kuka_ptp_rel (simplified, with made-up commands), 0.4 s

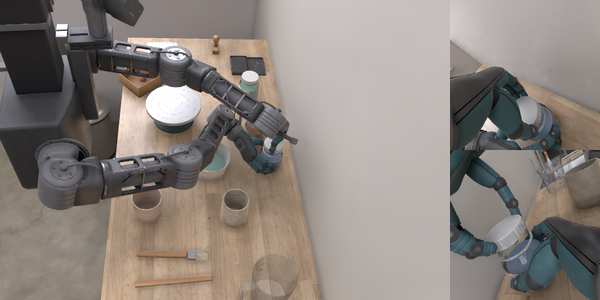R joints 74 -10 -106 53 -155 105 12, 665 -6 46, 89 -14 -44, -17 -99 -1, 65, tips 15 9 124, 21 88 125, 4 89 125, -12 91 122. L joints 87 -9 -88 43 51 -100 103, 666 -13 122, -1 1 -100, -58 -81 0, 55, tips 15 -12 124, 20 -81 125, 4 -83 126, -13 -79 121. Torso joints 372. Base. Camera 252 -934 1249, 16 62 -77, 98 -17 7

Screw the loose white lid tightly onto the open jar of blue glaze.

R: PTP_REL {A1 -0.01, A2 -0.08, A3 0.01, A4 -0.14, A5 0.00, A6 -0.05, A7 -0.03}
R: GRIP(49.8)
L: PTP_REL {A1 -0.21, A2 -1.80, A3 -2.91, A4 0.29, A5 -3.10, A6 -1.28, A7 2.06}
L: GRIP(40.1)
